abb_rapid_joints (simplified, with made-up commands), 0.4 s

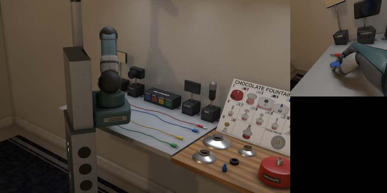R joints -78 55 124 -61 66, 141 549 13, -41 70 -59, 86 52 1, 8, tips 16 30 124, 16 60 125, 7 44 66. Torso joints 602. Base. Camera -330 -1746 946, 29 88 -37, 95 -31 1
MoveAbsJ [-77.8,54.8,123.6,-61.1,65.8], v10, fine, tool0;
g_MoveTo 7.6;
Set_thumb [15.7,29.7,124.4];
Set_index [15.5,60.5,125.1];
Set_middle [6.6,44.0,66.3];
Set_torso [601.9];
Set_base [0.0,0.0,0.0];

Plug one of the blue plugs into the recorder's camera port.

MoveAbsJ [-73.8,46.8,128.6,-57.9,65.6], v150, fine, tool0;
g_MoveTo 0.0;
Set_thumb [16.3,36.7,122.4];
Set_index [16.5,53.8,123.3];
Set_middle [6.6,44.4,64.3];
